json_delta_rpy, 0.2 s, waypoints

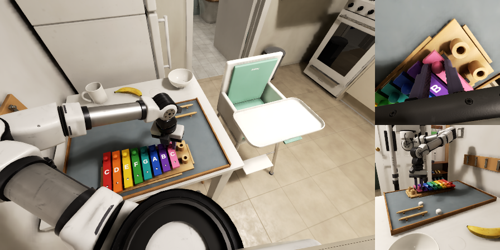R 595 11 74, 0 0 -100, -34 -94 0, 24. Base. Camera 245 -11 646, 61 -9 -79, -14 -99 0

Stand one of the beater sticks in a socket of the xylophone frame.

{"arm": {"position": {"x": 1.0, "y": -0.2, "z": 13.9}, "rotation": {"roll": 0.0, "pitch": -0.2, "yaw": 0.5}, "grip": 0.25}, "base": {"forward": -0.1, "left": 0.0, "turn_left": 0.0}}
